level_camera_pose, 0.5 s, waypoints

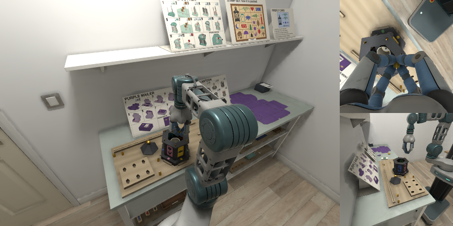R 51 494 524, 2 100 3, -84 3 -54, 9, tips 0 -13 157, 14 0 157, 0 15 157, -14 0 157. Base. Camera 752, 0 58 81, 100 0 0
R513623381502600503416503446009t500500500i500500500m500500500r500500500 B500500500

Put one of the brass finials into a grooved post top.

R524637387502600503416504446000t500507496i488500494m500490494r512500493
